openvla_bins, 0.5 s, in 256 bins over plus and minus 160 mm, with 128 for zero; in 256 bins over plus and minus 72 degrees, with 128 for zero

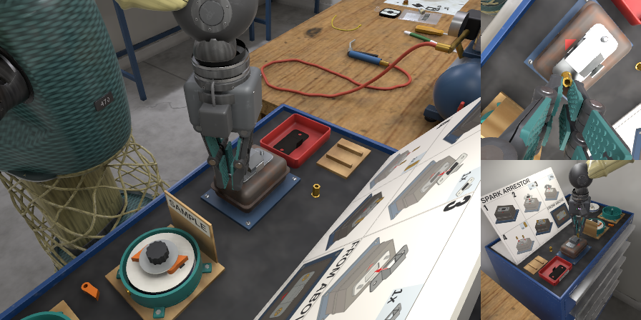R -11 12 505, 6 74 67, 97 12 -22, 9. Camera 438, -5 -74 -67

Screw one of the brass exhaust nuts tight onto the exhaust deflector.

119 124 134 132 184 178 1
